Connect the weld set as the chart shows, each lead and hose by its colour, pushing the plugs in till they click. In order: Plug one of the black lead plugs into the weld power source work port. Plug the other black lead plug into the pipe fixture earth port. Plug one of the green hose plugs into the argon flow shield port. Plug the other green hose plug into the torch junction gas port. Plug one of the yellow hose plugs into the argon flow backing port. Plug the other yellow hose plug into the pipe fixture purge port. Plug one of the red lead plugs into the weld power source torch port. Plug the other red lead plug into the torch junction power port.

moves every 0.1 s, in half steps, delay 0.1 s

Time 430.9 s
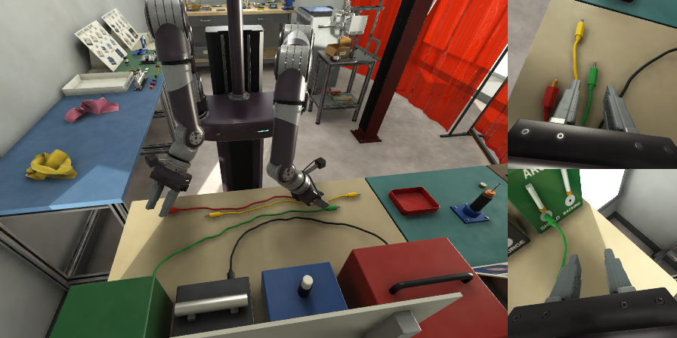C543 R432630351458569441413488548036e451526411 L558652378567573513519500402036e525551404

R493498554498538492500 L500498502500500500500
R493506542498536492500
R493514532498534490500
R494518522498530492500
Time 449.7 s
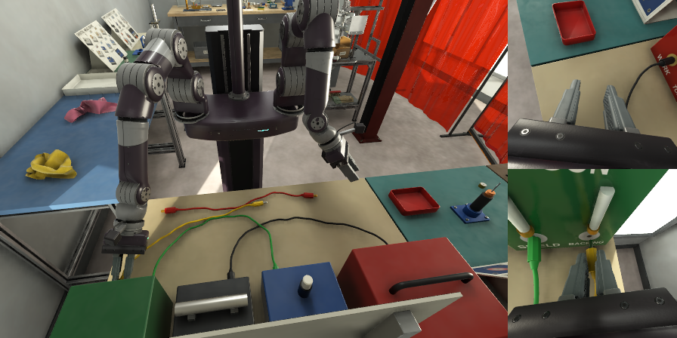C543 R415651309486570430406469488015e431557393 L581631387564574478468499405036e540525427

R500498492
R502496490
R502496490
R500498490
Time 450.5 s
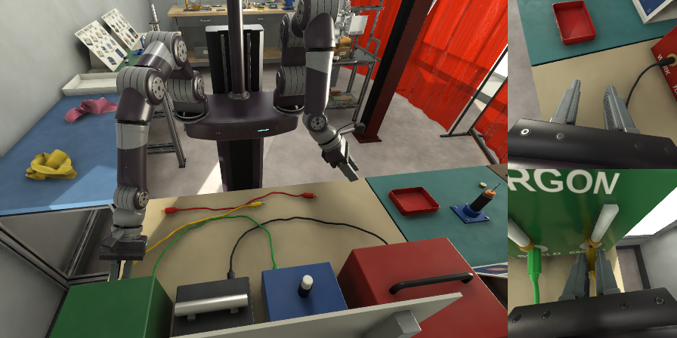C543 R415651305486571431406470488015e431558391 L582631387564574478468499405036e540525427

R502498482
R502498478
R502498476
R502498476
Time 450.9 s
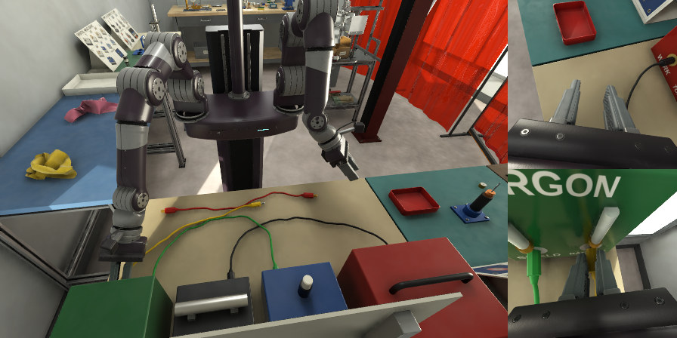C543 R415651304486572432405470488015e432559390 L581631388564574478468499405036e540525427

hold
R500496490
R500496494
R500496498
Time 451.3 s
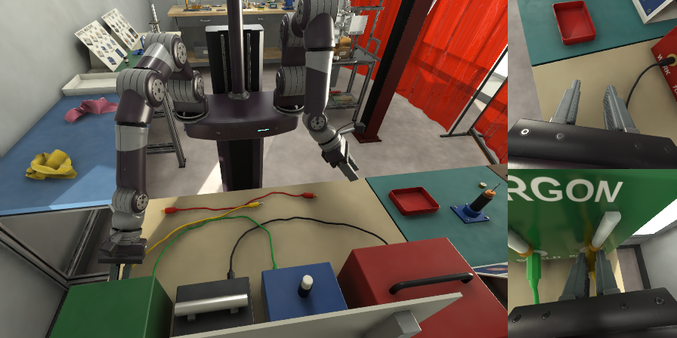C543 R416651303486572432405470488014e432559389 L581631387564574478468499405036e540525427

R500496502
R500496506
hold
hold
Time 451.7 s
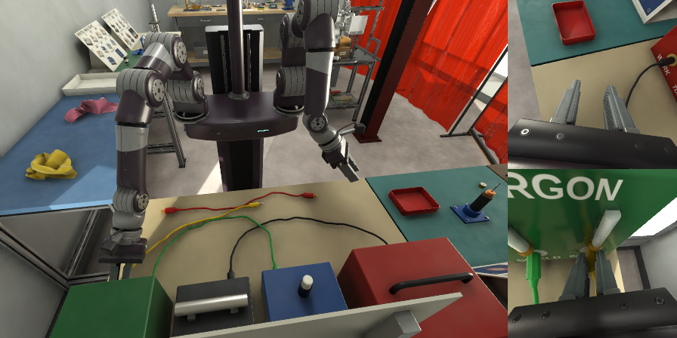C543 R416651303486570430406469488014e432559390 L582631387564574478468500405036e540525427

R500496506498500500521
hold
hold
R500498504
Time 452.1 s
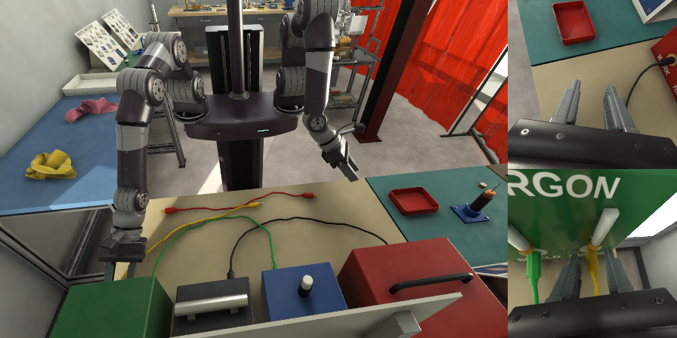C543 R415651304486570430406469488035e432559390 L581631387564574478468499405036e540525427

R502496504502500500500
R510486514504498502500
R519474526506496504500
R531470531512490508500
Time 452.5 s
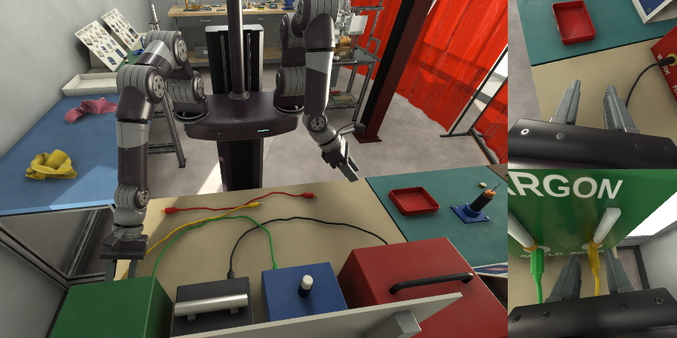C543 R417649306486571431406469487035e432557391 L581631387564574478468500405036e540525427

R541474529516482512500
R545478527518476512500
R549484527520472512500
R553486529520470512500
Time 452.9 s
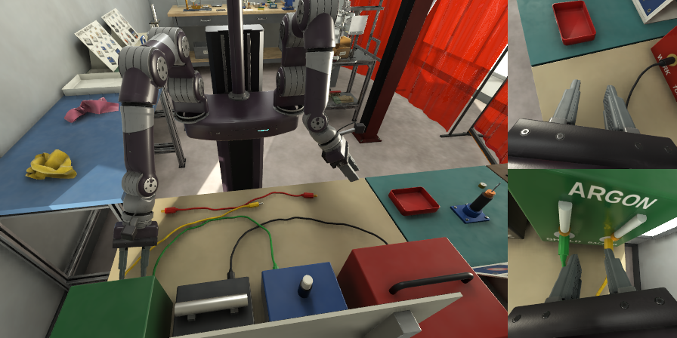C543 R425644312489577437412463471035e436547392 L582631387564574478468499405036e540525427

R557486531520470510500
R561488533520468508500
R563490537518466504500
R565494539516466502500
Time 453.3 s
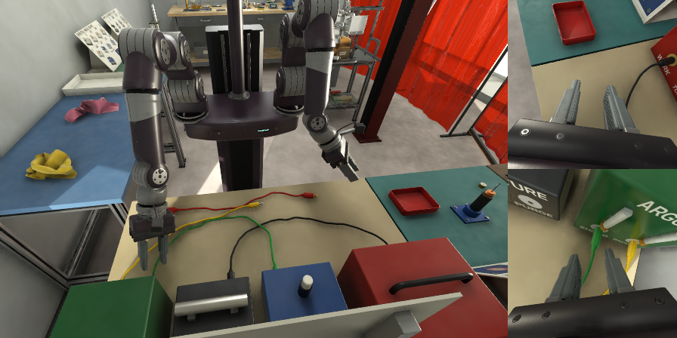C543 R438642318496585447424463447035e440538390 L582631387564574478468499405036e540525427

R567494543516466500500
R569498545516466498500
R571500549514464496500
R571502553510464492500
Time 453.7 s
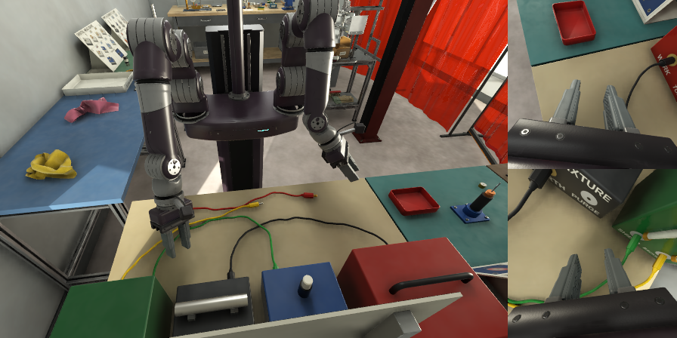C543 R452641327507590457440469426035e445534393 L582631387564574478468500405036e540525427

R571504559510464488500
R569506563508466486500
R567510565506466486500
R565512569504464484500
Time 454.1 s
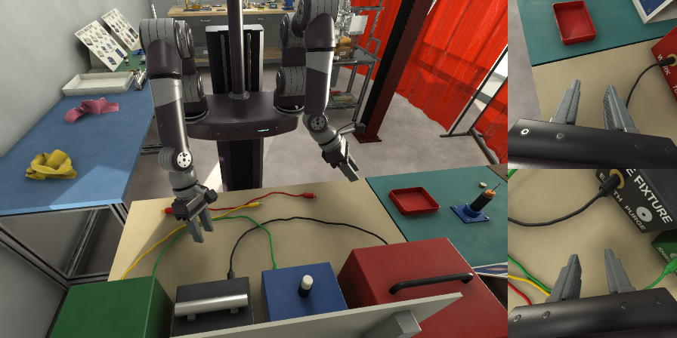C543 R467643339523591466459478411035e448535401 L582631387564574478468499405036e540525427

R561512575502466482500
R556514583502466480500
R550516587502466478500
R546516589502468478500
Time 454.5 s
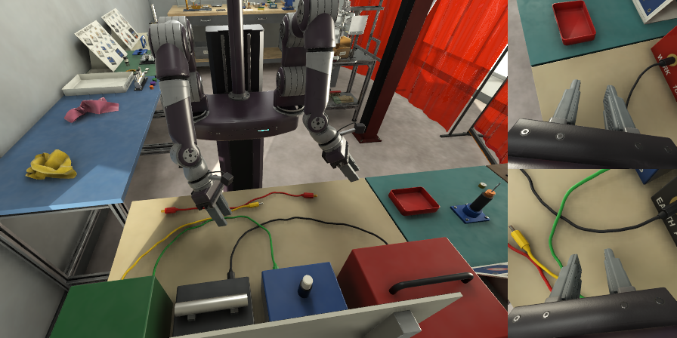C543 R480646356542588476480483403035e448540410 L582631387563574478468499405036e540525427

R540514591504468478500e500510512 Le500500502
R532512585510470480500e500506490
R525512572514470480500e498514480
R517512552516472480500e495524470
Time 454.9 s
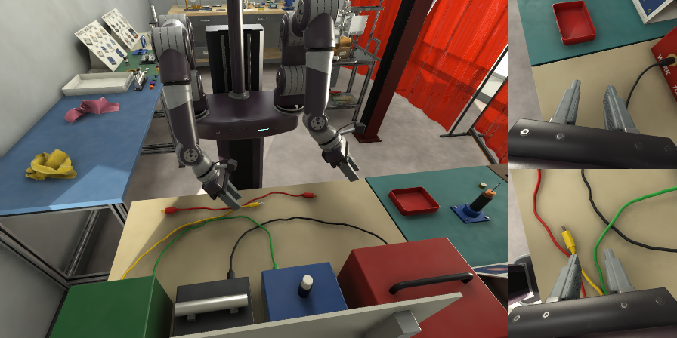C543 R488649373558581491500489401035e448542413 L582631387564574478468499405036e540525427

R511510536516474480500e495530462
R508508522514480484500e495526462
R504506512510486488500
hold
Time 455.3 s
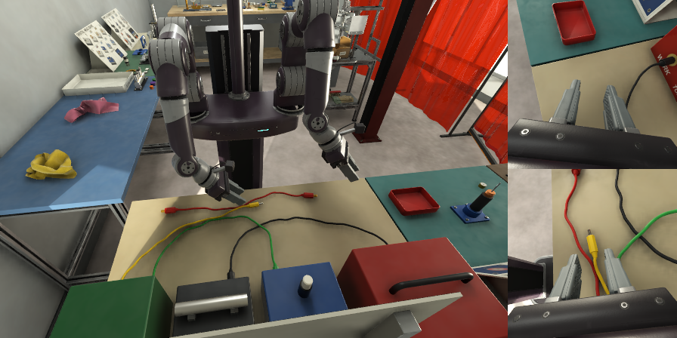C543 R490652380567574510516498401035e447547407 L582631387563574478468499405036e540526428

R500500504502498498500
hold
hold
hold
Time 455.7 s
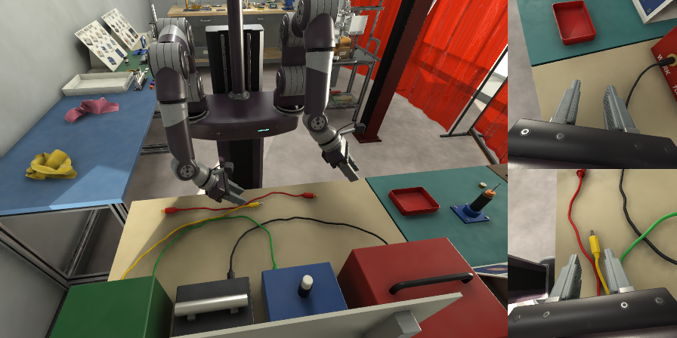C543 R490652380568572513518500402035e447549405 L582631387563574478468499405036e540526428

R502498500500500500487 Le498506508
R514502502500498500500
R528506505500496500500
R538514505500496500500
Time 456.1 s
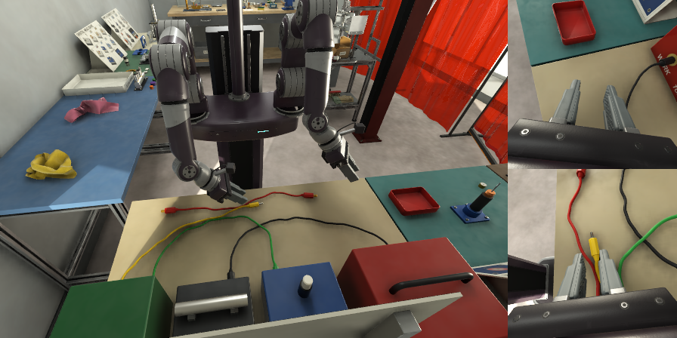C543 R492652380568572513519500402022e448550405 L581631387564574478468499405036e540526429

R540524505500496500500
R530528505500496500500
R518528504
R508524502
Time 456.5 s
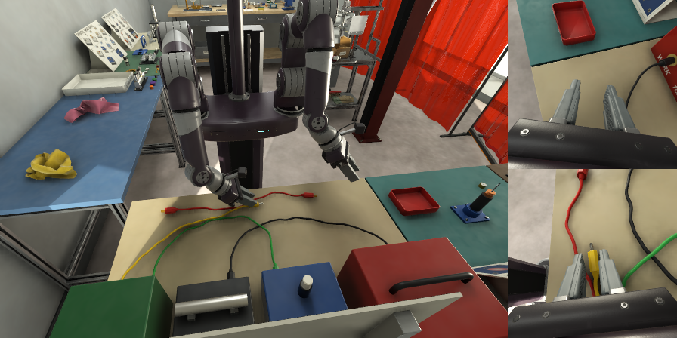C543 R500658381567572516523500403022e453554403 L582631387563574478468499405036e540526429

R504520502
R500512504498500500500
R500504502
hold
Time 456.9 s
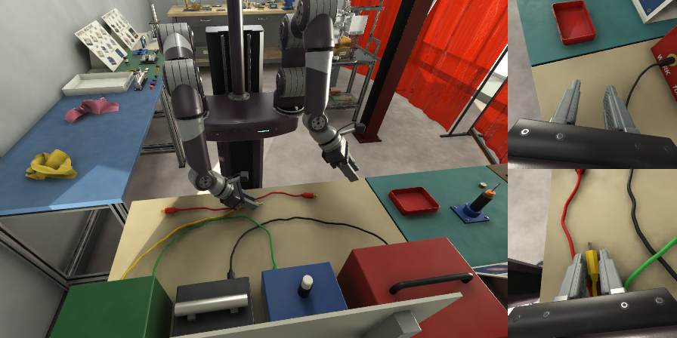C543 R501662381567572516523500403022e454558401 L582631387563574478468499405036e540526429

hold
R498498502500500500477
hold
hold
hold
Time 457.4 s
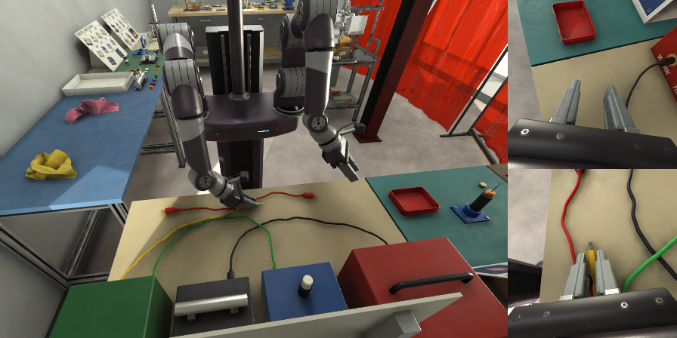C543 R501662381567573515523500403014e454558401 L582631387563574478468499405036e540526429

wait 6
R498484500
R496468496500504498500
R494464492502514498500
R492470486502524498500
R488472478502530498500
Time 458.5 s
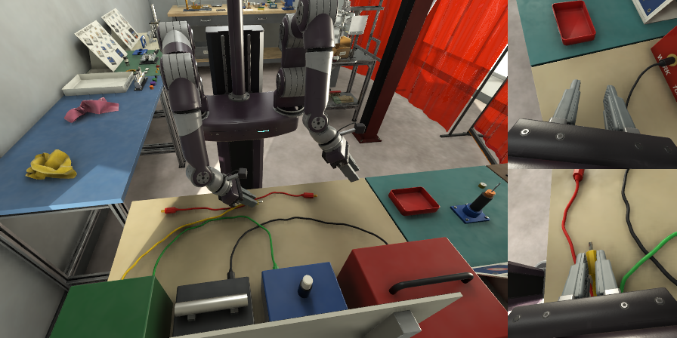C543 R500657380568572513518500402014e453554403 L582631387563574478468499405036e540526429

R483472470504534498500
R477472464504536498500
R475476460502536498500
R473480455502536498500
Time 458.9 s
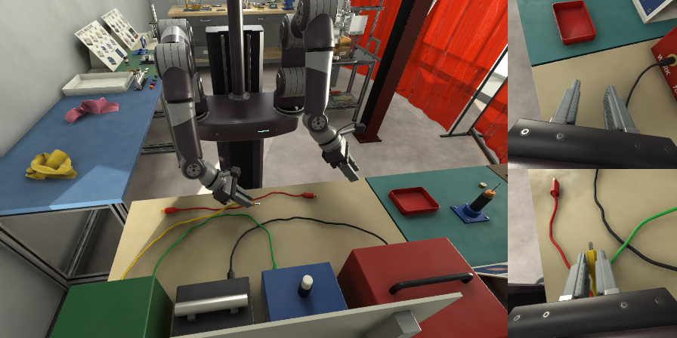C543 R497651373571571497493503400014e449549407 L582631387563574478468499405036e540526429

R469482451504538498500
R467484447504538498500
R465488445502536498500
R463492443502536498500
